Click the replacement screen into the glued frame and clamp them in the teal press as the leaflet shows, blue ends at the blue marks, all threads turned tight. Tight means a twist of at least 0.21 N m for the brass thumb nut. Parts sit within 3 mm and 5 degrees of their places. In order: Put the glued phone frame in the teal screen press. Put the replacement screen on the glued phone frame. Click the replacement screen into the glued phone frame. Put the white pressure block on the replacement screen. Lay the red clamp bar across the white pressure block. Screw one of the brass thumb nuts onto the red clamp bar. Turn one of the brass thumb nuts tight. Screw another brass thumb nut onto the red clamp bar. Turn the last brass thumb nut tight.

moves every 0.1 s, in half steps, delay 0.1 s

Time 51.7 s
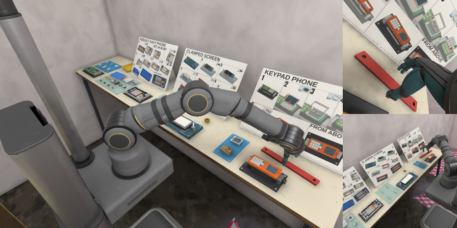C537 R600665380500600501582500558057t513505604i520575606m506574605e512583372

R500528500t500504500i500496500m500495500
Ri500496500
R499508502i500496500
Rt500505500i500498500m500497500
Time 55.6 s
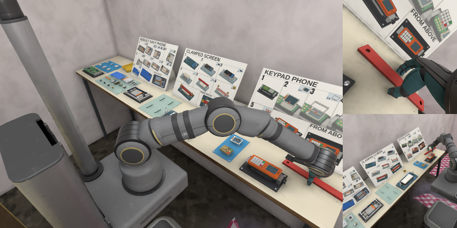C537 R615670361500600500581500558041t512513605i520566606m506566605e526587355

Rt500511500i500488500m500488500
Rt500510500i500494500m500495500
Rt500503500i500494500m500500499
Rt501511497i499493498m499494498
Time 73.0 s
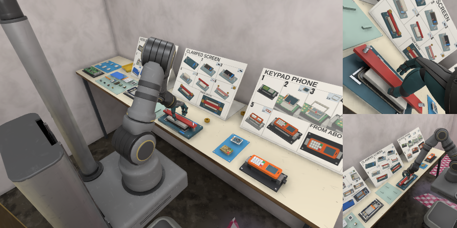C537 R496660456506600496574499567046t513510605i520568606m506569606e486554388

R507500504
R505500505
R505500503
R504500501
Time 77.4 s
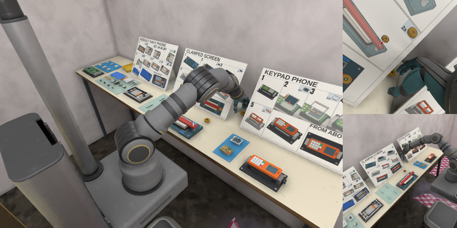C537 R573657459500600500584500554045t513511605i520568606m506569606e516577382

hold
R511510510
R522520521
R531530531
R533532531
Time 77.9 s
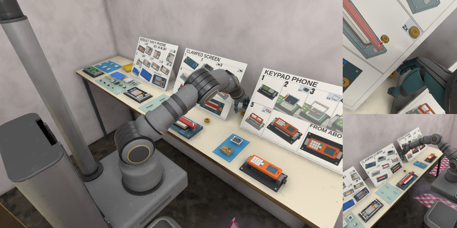C537 R575660462500600500584500554045t513511605i520568606m506569606e517583385

R527536526
R521536517
R511534510
R505528505
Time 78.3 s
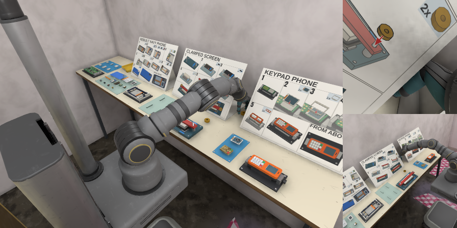C537 R580666466500600500584501554045t513511605i520568606m506569606e518593390

R502516501
hold
hold
hold
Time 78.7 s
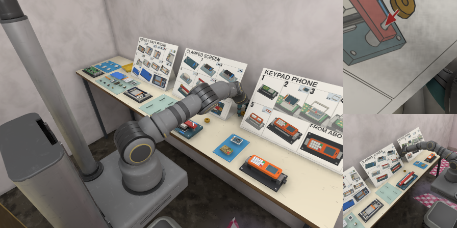C537 R580669467500600500584500554045t513511605i520568606m506569606e518594390

hold
Rt500503500i500497500m499497500
R500500498t500508500i500492500m499491500
Rt500512500i500488500m500487500
Rt500504499i500498499m500498499
Rt501516496i499492498m500493497
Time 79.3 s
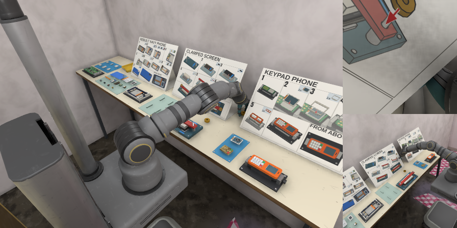C537 R580670467500600500584500554028t513519605i520559606m505559606e518594390

Rt500503500i500496500m500496500
Rt500496501m500501501
Rt500509498i500496499m500496499
Rt502525491i499491497m499490495
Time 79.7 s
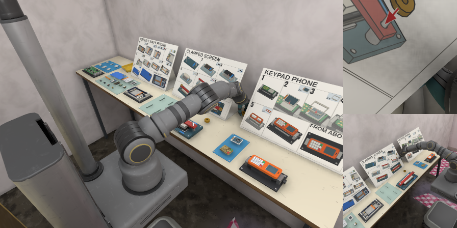C537 R580669467500600500584500554025t513520605i520557606m505559606e518594390

Rt503529488i499490496m499488494
Rt502520493i499492497m500490496
Rt502521493i498489497m500487496
Ri498488497
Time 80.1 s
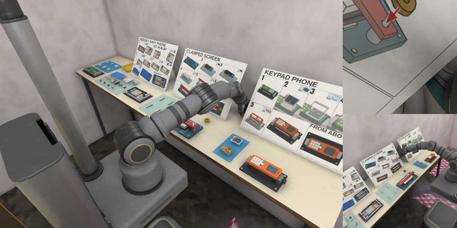C537 R580670467500600500584500554020t513524603i520557605m505558605e518594390

Ri498489497
hold
Rt502519493i499491497m500490496
R500494498t502517494i499492498m500491497
R494478493t502517495i499493498
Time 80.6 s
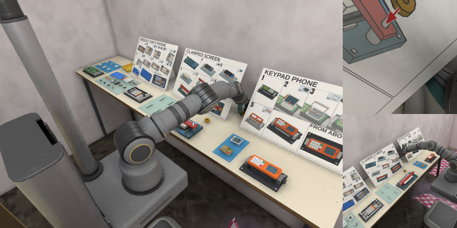C537 R580669467500600500584500554021t513523604i520556605m505558605e518594390

R486458487
R470448470t501516495
R453446454e489408457
R439450439t501517494i499492498e479398448
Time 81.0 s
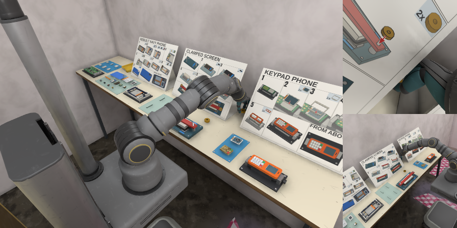C537 R576661462501600500584499554021t513523604i520556605m505558605e516582385

R434454434
R433456432
R434456434499498502500
R430456435499486502500
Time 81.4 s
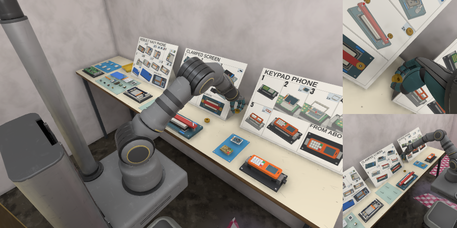C537 R563653450501600500584499555021t513524604i520556605m505558605e509564376

R428462442499466502500
R433478457499436502500t501518494
R444494475499408502500e557532383
R454498489498390500500e601594359
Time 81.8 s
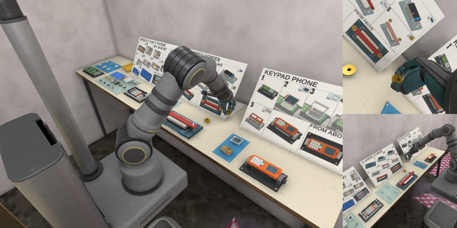C537 R551649442500600499560501580021t513524604i520556605m505558605e507558362

R459492494502382501500
R460488496504380501500
R459492494504380501500
R457496494502380501500
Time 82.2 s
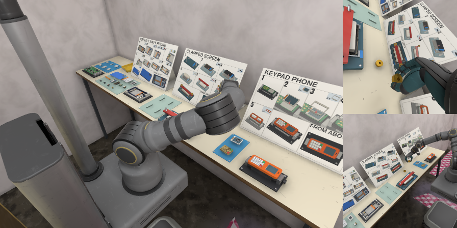C537 R543648441501600499490501599021t513524604i520556605m505558605e524583343

R455500495500380502500
R455500495500380502500e524576562
R455500495500380502500
R455500495499380502500
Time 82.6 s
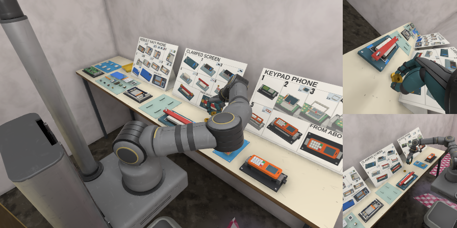C537 R535648440501600500424501565021t513524604i520556605m505558605e528597352

R453500495499378502500
R453500495499378502500e488512600
R453500493500380500500e485508595
R453500493500380500500e478492586
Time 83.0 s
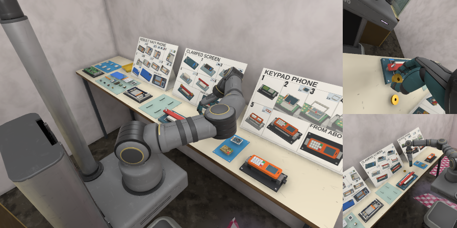C537 R526648439501600501400501494021t513524604i520556605m505558605e527600369

R453500493498380500500e469458580
R455500495498380500500e459434576
R455500495498382500500e459440560
R459498494498392500500e462448547
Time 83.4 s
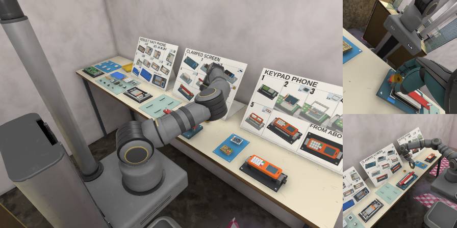C537 R518648438500600501432501427021t513524604i520556605m505558605e521590382

R465502492498406500500e471464532
R476514496500436500500
R487524497500462500500
R496522499
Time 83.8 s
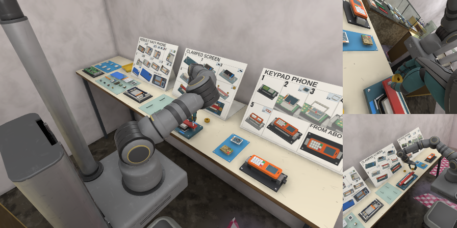C537 R512651437500600500472500404021t513524604i520556605m505558605e517586387

hold
hold
hold
R500504500500500502500
R500508500
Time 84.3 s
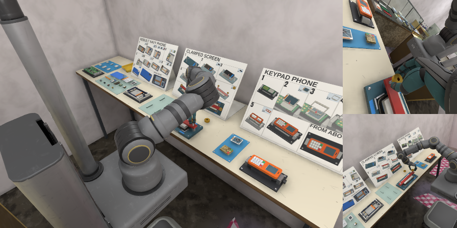C537 R512652437500600500474500403021t513524604i520556605m505558605e517587387

R501510498
R501508498
R501506498
hold
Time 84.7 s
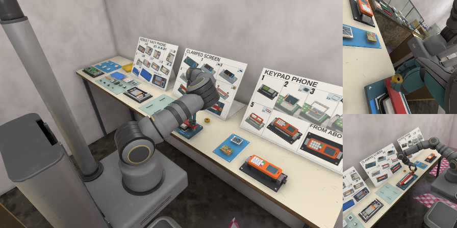C537 R512654437499600500474500403021t513524604i520556605m505558605e518588387

R500500500
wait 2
R502504500
R502508500
R502512500498500500500
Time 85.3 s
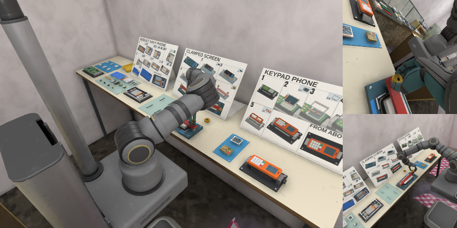C537 R512655437499600500474500403021t513524604i520556605m505558605e518588388

R502512500
hold
hold
hold
Rt500514496i499493498m500493498
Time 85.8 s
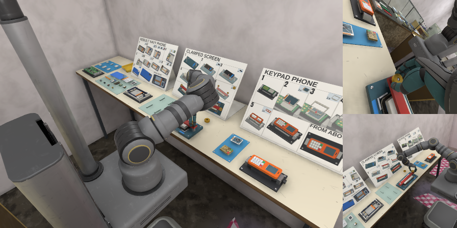C537 R512656437499600499474499403021t513524604i520556605m505558605e517589388

R500500498502498500500t499512497m500494499
Rt499510498i499495499m500495499
R497498497502504500500t499509498
R498498499500524500500t499509498i499496499m500496499
R498498499500550500500t499508498i500497499m500497499
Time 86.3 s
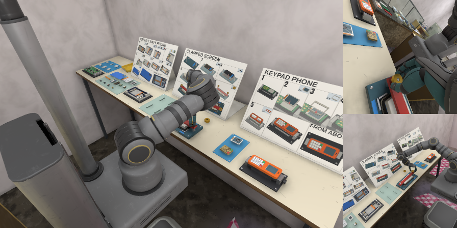C537 R512656437500600500470500404022t513522604i520556605m505557605e518589387

R498500499500586500500t500507498i500498499
R497500497500612500500t500506498m500498499e529506450
R500500498500628500500t500508498m500497499
R500498498500632500500t501512497i499496499m500496499
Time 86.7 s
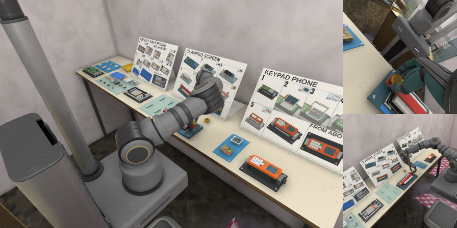C537 R512656436500600500419500441023t512522604i520556605m505558605e522589379

R498498499500634500500t502517495i499493498m500493498
R498498499500634502500t502519494i498492498m500492497
R498498499500634502500
R498498500500634502500t502517495e487446400
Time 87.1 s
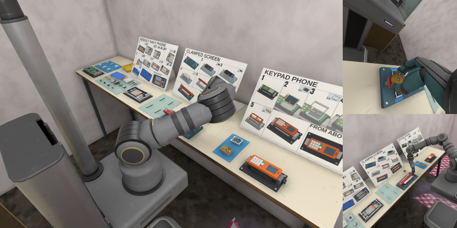C537 R512656436500600500403500523021t512523604i519555605m506557605e524583361

R498498500500634500500i499493498m499493498
R499498502502632500500t502516496i499494499
R499500502502632500500t502514496i500495499m500494499
R499500502502630500500t502513497m500495499
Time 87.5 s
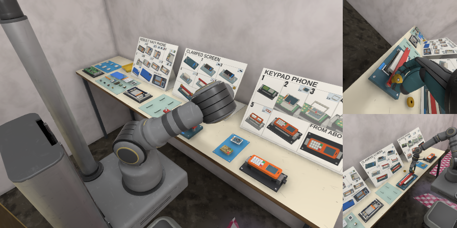C537 R511656436500600499453501588021t512522604i519555605m505557605e516567350

R499502502500624500500t502511497i499496499m500496499
R498502500500614500500t502508498i499498499m500496499
R500500502500604500500t503506499m500497499e367428595
R502498501501592498500t503506499e381454584
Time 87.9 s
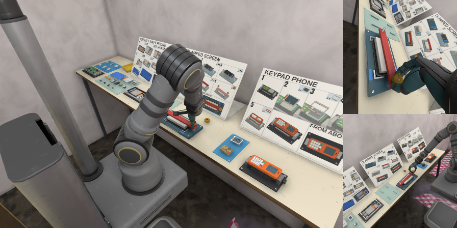C537 R511657436499600500526501596022t512523604i519556605m505559606e494549363

R504496501500584498500t503510497i499496499m500494498
R505496503500582498500t502514496i499493499m500492498e427488553
R503496503500586498500t501515495i499492498m500491497
R504498501500592498500t501516495
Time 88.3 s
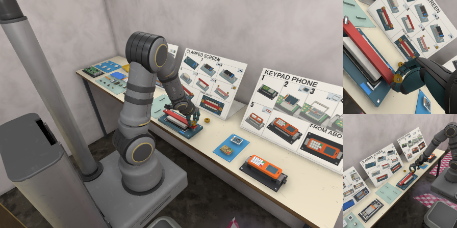C537 R511656437499600501573500568021t514523604i519556605m506557606e480545374

R502498501498600499500t500515496i499494499m499494498
R502498500498614500500t500513496i499495499m499495498
R502500500498626500500t500512497i499496499
R502500500500632500500t499509498i500497499m500497499
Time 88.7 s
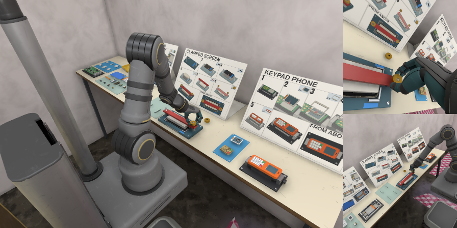C537 R512656437500600500600500504021t514522604i519556605m505557606e480549383

R502500500498634500500t499508498i500498499m500498499
R501500498498632500500t499507498
R501500498498632500500
R501500496500632500500t501509498m500496499
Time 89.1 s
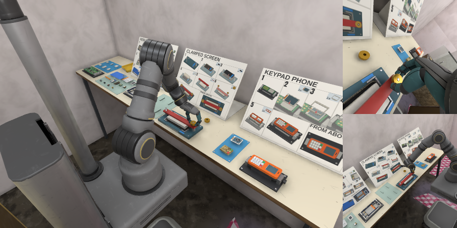C537 R512657437500600500569500427022t513522604i520556605m505558606e486559395

R501500496500632500500t501513497i499495499m500494498
R499500496500632500500t501516496i499494499m500493498e561556513
R500500498500632502500e588558490
R501500496500632502500t500513496e604558463
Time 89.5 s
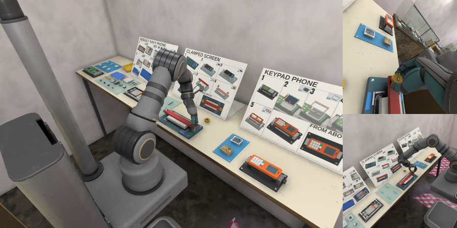C537 R512657437501600500490500400021t514523604i520556605m506558606e496569398

R501500496500622502500t499511497i499495499m500495499e596550449
R500498498500600502500t499509498i499496499m500496499e574536448
R500498498500568502500t500508498i499498499m500497499e547520459
R498498500500534500500t500506498
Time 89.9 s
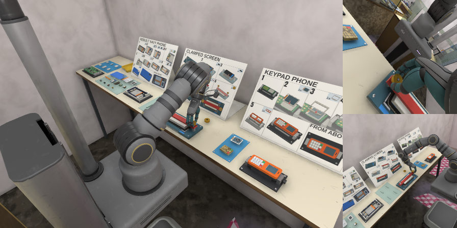C537 R512657436500600500431499428022t513522604i520556605m506558606e511576389

R498500500500512500500t501505499i499499500m500498499
Rt501508498m499497499
Rt501512497i499496499m499495498
Rt501513496i499495498
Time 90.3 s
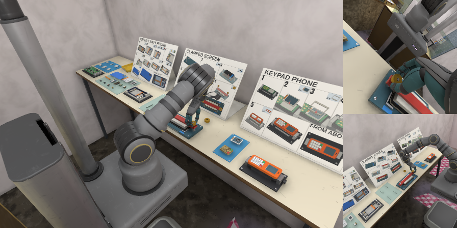C537 R512657436500600499427499432022t513522604i519556605m505558606e512577389

Rt500507498i500497499m500497499
R500498500502498500500t499500500i500500501m501500500e507504494
Rt500498500i500501500m500501500e507504494
Rt500498500i500502500m500502500
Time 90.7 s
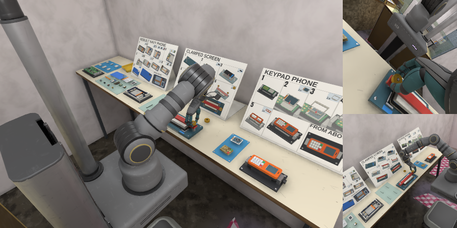C537 R512657436500600500427500432024t513521604i520557606m506559606e512577388

R500500500500490500500t500498500i500503500m500503500
R500500500500468500500t500497500i500503500m500503500
R500500500500436500500t500494500i500506500m500505500
R500498500500402500500
